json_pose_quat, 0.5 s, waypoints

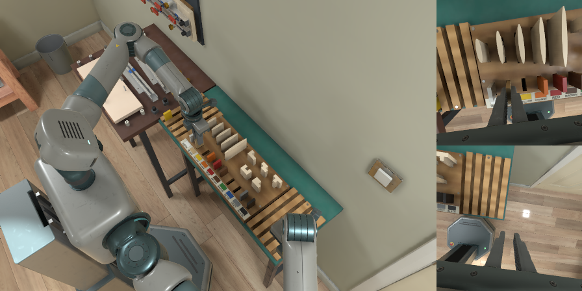R 407 -433 168, 0 0 -100, -1 -100 0, 21. L 475 150 47, 0 0 -100, 0 -100 0, 9. Base. Camera 144 -550 1200, 28 46 -84, 80 -60 -6
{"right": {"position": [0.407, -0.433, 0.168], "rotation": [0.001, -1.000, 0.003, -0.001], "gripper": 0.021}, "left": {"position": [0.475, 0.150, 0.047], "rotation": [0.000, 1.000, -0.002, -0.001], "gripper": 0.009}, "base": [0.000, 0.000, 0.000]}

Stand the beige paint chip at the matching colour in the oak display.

{"right": {"position": [0.407, -0.433, 0.167], "rotation": [0.000, -1.000, 0.006, 0.001]}, "left": {"position": [0.475, 0.151, 0.032], "rotation": [0.000, 1.000, -0.006, 0.000], "gripper": 0.000}, "base": [0.001, 0.000, 0.000]}
